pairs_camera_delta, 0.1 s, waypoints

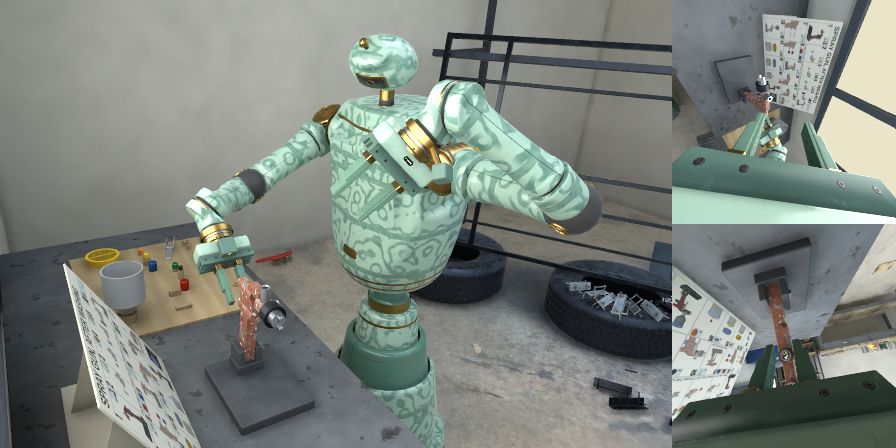R -195 145 1058, 39 85 -36, 85 -17 50, 24. L 24 -37 824, -74 64 22, -65 -59 -48, 52. Base. Camera 708, 4 -93 -37

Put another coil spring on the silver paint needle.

R: position x=-12 y=-7 z=+17 rotation rx=-0.5 ry=+0.2 rz=+0.3 | L: position x=+0 y=+0 z=+1 rotation rx=+0.3 ry=+0.0 rz=+0.0 | base forward=+0 left=+0 turn_left=-0.1
